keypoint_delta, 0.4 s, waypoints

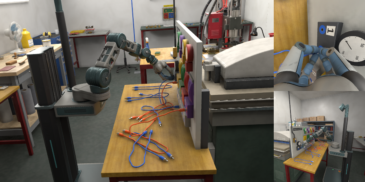R 207 576 1728, 70 71 1, 52 -50 -69, 6, tips 0 -16 154, 6 0 159, 0 9 160, -17 0 155. Base. Camera 1522, -3 36 93, 100 7 0

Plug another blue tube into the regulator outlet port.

R504496499507494497500500505t500533474i444500433m500444434r548500452 B500500500
